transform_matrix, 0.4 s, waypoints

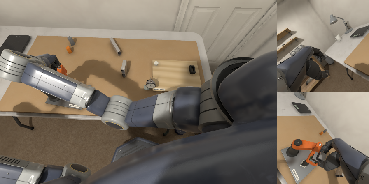R 549 153 232, 5 -2 -100, 99 -14 5, 23, tips 15 28 124, 24 66 125, 6 65 125, -10 43 56, -22 42 51. L 471 486 231, 42 29 -86, -71 -50 -51, 40, tips 15 -19 125, 24 -74 125, 6 -74 126, -10 -40 66, -21 -39 59. Base. Head -27 63. Camera 90 -27 707, 40 -21 -89, -46 -89 0
right matrix: 0.137 0.990 0.045 0.549 0.990 -0.136 -0.020 0.153 -0.014 0.047 -0.999 0.232; gripper: 0.023; thumb: 0.015 0.028 0.124; index: 0.024 0.066 0.125; middle: 0.006 0.065 0.125; ring: -0.010 0.043 0.056; little: -0.022 0.042 0.051
left matrix: 0.575 -0.705 0.415 0.471 -0.818 -0.496 0.291 0.486 0.001 -0.507 -0.862 0.231; gripper: 0.040; thumb: 0.015 -0.019 0.125; index: 0.024 -0.074 0.125; middle: 0.006 -0.074 0.126; ring: -0.010 -0.040 0.066; little: -0.021 -0.039 0.059
base: 0.000 0.000 0.000
head: -0.475 1.099

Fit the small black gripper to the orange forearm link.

right matrix: 0.136 0.990 0.045 0.549 0.991 -0.136 -0.020 0.153 -0.014 0.047 -0.999 0.222; gripper: 0.008; thumb: 0.017 0.046 0.119; index: 0.023 0.057 0.122; middle: 0.005 0.055 0.121; little: -0.021 0.041 0.052
left matrix: 0.575 -0.705 0.415 0.471 -0.818 -0.495 0.292 0.486 0.000 -0.507 -0.862 0.231; gripper: 0.041; thumb: 0.015 -0.020 0.125; little: -0.021 -0.039 0.058
